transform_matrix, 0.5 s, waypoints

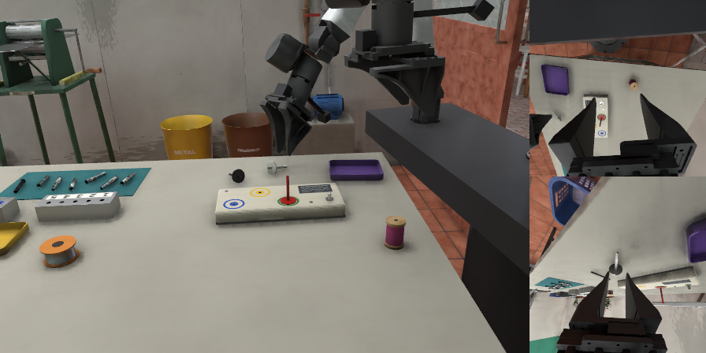R 425 -219 47, 52 40 -76, -58 81 3, 28. L 268 70 210, -2 3 -100, -3 100 3, 75. Camera 580 698 388, -11 -91 -40, -99 14 -5
right matrix: -0.627 -0.582 0.519 0.425 -0.427 0.813 0.396 -0.219 -0.652 0.026 -0.758 0.047; gripper: 0.028
left matrix: -0.999 -0.033 -0.021 0.268 -0.034 0.999 0.033 0.070 0.020 0.034 -0.999 0.210; gripper: 0.075

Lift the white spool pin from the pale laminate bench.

right matrix: -0.625 -0.587 0.514 0.442 -0.451 0.810 0.375 -0.214 -0.637 0.002 -0.771 0.013
left matrix: -0.999 -0.033 -0.021 0.268 -0.034 0.999 0.033 0.069 0.020 0.034 -0.999 0.210
